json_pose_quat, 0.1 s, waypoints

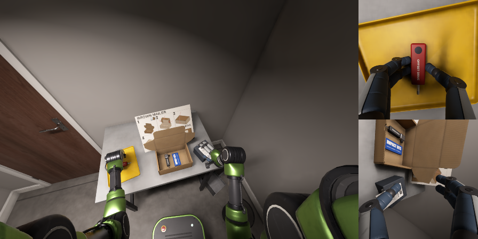R 458 -182 246, 70 44 -56, 47 30 83, 72, tips 0 -45 146, 12 44 146, -12 44 146. L 522 377 22, -6 20 -98, 100 7 -5, 26, tips 0 22 145, 12 -22 146, -12 -21 146. Base. Camera 110 -8 941, 66 -6 -75, -10 -100 0
{"right": {"position": [0.458, -0.182, 0.246], "rotation": [0.229, 0.426, 0.772, 0.412], "gripper": 0.072, "thumb": [0.000, -0.045, 0.146], "index": [0.012, 0.044, 0.146], "middle": [-0.012, 0.044, 0.146]}, "left": {"position": [0.522, 0.377, 0.022], "rotation": [0.092, -0.679, -0.726, -0.054], "gripper": 0.026, "thumb": [0.000, 0.022, 0.145], "index": [0.012, -0.022, 0.146], "middle": [-0.012, -0.021, 0.146]}, "base": [0.000, 0.000, 0.000]}

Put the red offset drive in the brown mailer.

{"right": {"position": [0.459, -0.183, 0.245], "rotation": [0.226, 0.428, 0.774, 0.409], "thumb": [0.000, -0.046, 0.146]}, "left": {"position": [0.522, 0.377, 0.032], "rotation": [0.096, -0.685, -0.721, -0.050], "gripper": 0.010, "thumb": [0.000, 0.007, 0.140], "index": [0.012, -0.009, 0.142], "middle": [-0.012, -0.009, 0.142]}}
